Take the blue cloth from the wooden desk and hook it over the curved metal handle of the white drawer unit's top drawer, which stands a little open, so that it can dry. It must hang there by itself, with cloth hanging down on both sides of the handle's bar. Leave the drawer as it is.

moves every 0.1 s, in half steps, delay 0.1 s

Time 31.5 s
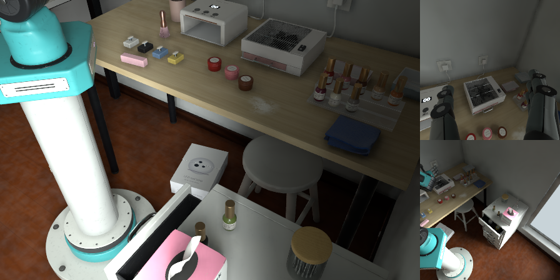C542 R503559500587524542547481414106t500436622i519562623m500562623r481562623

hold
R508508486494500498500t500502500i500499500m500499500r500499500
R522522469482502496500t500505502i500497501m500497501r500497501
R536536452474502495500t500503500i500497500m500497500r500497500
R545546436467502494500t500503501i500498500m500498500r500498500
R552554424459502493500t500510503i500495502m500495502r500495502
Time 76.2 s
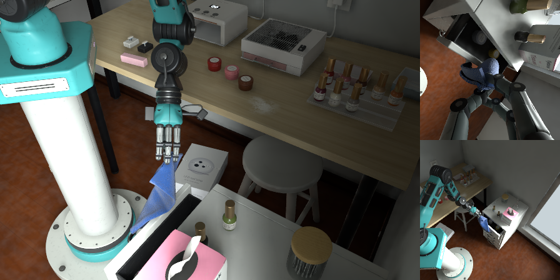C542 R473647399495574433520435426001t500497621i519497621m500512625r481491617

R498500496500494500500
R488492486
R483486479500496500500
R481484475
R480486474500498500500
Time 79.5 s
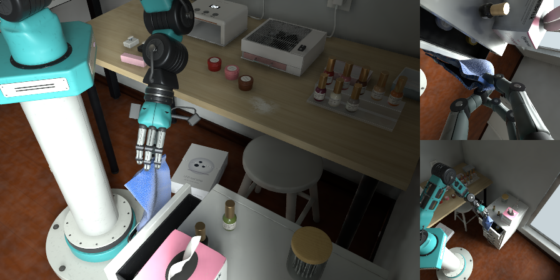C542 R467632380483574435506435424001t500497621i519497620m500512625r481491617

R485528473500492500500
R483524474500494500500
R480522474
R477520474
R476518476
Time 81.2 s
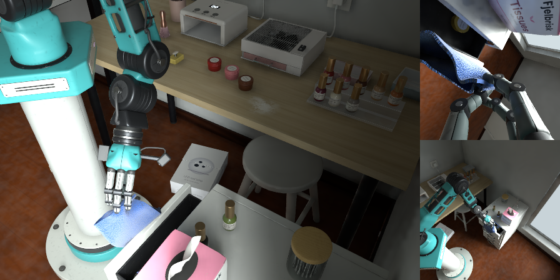C542 R451645363484574435508435424001t500497621i519497620m500512625r481491617

R481504485
R478506483
R480506484
R489504491
R497500498
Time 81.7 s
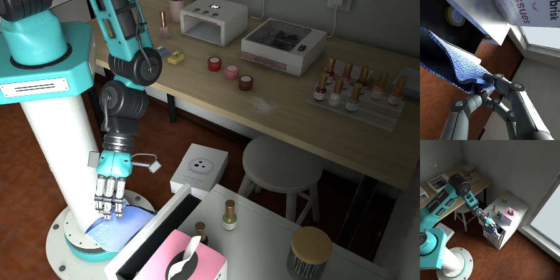C542 R447647360484574435508435424001t500497621i519497620m500512625r481491617

hold
hold
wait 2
R506500512503496500500
R511498524503492500500
R513498528500492500500
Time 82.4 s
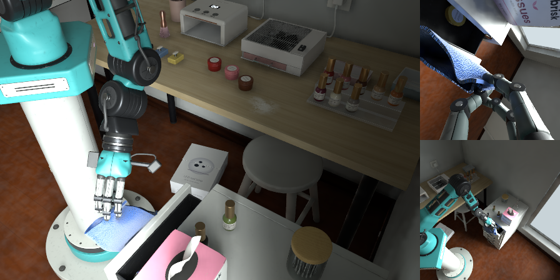C542 R447647360485574435509435424001t500497621i519497620m500512625r481491617

R513502528500492500500
R509508527500494500500
R507514526500496500500
R504520524
R502522520
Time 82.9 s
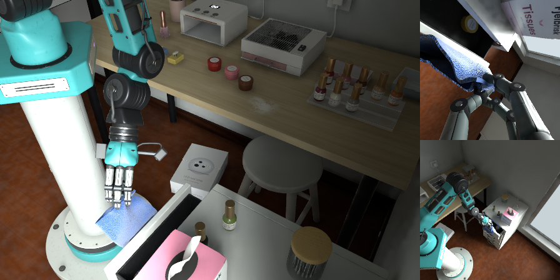C542 R450648368489575434514436425001t500497621i519497620m500512625r481491617

R501514511
hold
R500500500
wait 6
R491496488500496500500
R484492475500494500500
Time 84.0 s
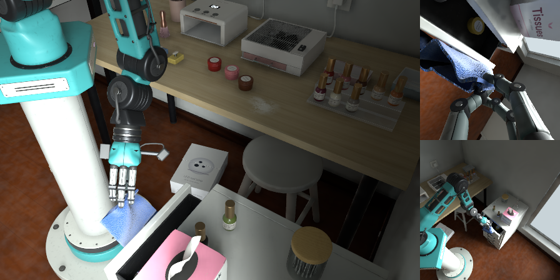C542 R451651371490575434514436425001t500497621i519497620m500512625r481491617

R481492470500494500500
R482492471500494500500
R481490472499494502500
R481490472499494502500
R482490471500494500500
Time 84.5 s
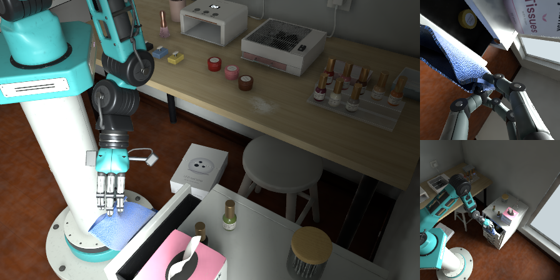C542 R446649364493575434518436426001t500497621i519497620m500512625r481491617

R484492472500494500500
R490496484
hold
hold
hold
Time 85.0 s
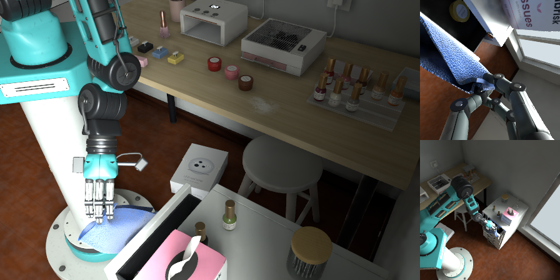C542 R442647358496574433521436427001t500497621i519497620m500512625r481491617

hold
hold
hold
hold
hold
